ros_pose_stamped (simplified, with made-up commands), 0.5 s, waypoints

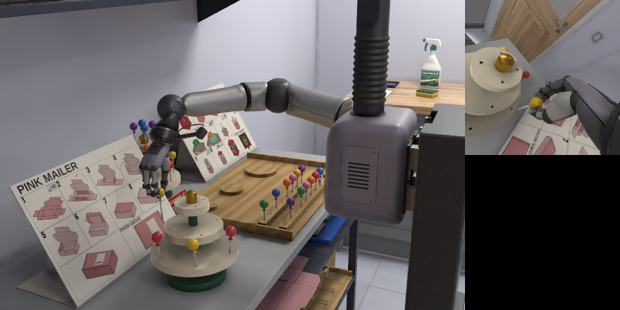R 515 82 203, -1 0 -100, 2 100 0, 18, tips 13 24 104, 20 54 106, 5 54 105, -8 37 46. Base. Camera -163 1025 676, 43 -84 -32, -90 -44 -3
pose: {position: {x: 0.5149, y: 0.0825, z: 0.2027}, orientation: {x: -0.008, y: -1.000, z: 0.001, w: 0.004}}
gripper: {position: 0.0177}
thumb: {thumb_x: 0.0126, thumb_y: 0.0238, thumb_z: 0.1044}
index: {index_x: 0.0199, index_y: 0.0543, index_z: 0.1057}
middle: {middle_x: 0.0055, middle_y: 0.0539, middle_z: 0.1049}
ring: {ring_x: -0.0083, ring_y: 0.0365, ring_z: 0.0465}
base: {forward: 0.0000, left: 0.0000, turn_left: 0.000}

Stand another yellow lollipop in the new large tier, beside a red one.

pose: {position: {x: 0.5220, y: 0.0984, z: 0.1900}, orientation: {x: -0.023, y: -1.000, z: -0.001, w: 0.001}}
gripper: {position: 0.0031}
thumb: {thumb_x: 0.0143, thumb_y: 0.0435, thumb_z: 0.0983}
index: {index_x: 0.0184, index_y: 0.0427, index_z: 0.1021}
middle: {middle_x: 0.0051, middle_y: 0.0450, middle_z: 0.1011}
ring: {ring_x: -0.0083, ring_y: 0.0366, ring_z: 0.0464}
